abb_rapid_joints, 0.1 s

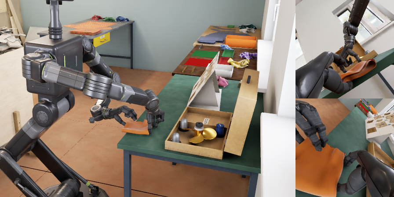R joints 89 16 -112 76 -60 35 136, 489 42 816, 0 1 -100, 6 100 1, 60, tips 15 10 124, 24 84 125, 6 84 125, -10 40 66, -21 39 60. L joints 26 38 -92 113 -80 -78 107, 373 64 820, 86 -17 -47, -46 9 -88, 41, tips 15 -19 125, 23 -76 126, 6 -75 125, -10 -40 66, -21 -39 60. Torso joints 284. Base. Camera 841 -1432 1556, -23 90 -36, 97 26 2
T_ROB_R: MoveAbsJ [88.6,16.0,-112.4,76.0,-60.5,34.9,135.6], vmax, fine, tool0;
T_ROB_R: g_MoveTo 59.6;
T_ROB_R: Set_thumb [15.0,9.5,124.4];
T_ROB_R: Set_index [23.7,84.3,125.2];
T_ROB_R: Set_middle [6.3,84.1,125.4];
T_ROB_R: Set_ring [-9.8,40.3,66.2];
T_ROB_R: Set_little [-21.1,39.4,59.6];
T_ROB_L: MoveAbsJ [26.3,37.9,-92.5,113.2,-79.7,-77.9,106.8], vmax, fine, tool0;
T_ROB_L: g_MoveTo 41.4;
T_ROB_L: Set_thumb [15.3,-18.9,124.7];
T_ROB_L: Set_index [23.4,-76.0,125.8];
T_ROB_L: Set_middle [6.3,-74.6,125.2];
T_ROB_L: Set_ring [-9.8,-40.2,66.5];
T_ROB_L: Set_little [-21.0,-39.3,59.7];
Set_torso [283.6];
Set_base [0.0,0.0,0.0];

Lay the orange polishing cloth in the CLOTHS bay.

T_ROB_R: g_MoveTo 59.7;
T_ROB_R: Set_thumb [15.2,9.7,124.4];
T_ROB_R: Set_index [23.7,84.5,125.2];
T_ROB_R: Set_middle [6.2,84.8,125.4];
T_ROB_R: Set_ring [-9.9,40.7,66.0];
T_ROB_R: Set_little [-20.8,39.5,59.8];
T_ROB_L: MoveAbsJ [26.5,38.3,-92.1,114.5,-79.3,-77.7,105.8], vmax, fine, tool0;
T_ROB_L: g_MoveTo 33.3;
T_ROB_L: Set_thumb [15.3,-22.9,124.7];
T_ROB_L: Set_index [23.4,-69.9,125.8];
T_ROB_L: Set_middle [6.3,-69.7,125.1];
T_ROB_L: Set_ring [-9.9,-40.2,66.1];
T_ROB_L: Set_little [-21.4,-39.3,59.7];
Set_base [0.1,0.0,0.0];
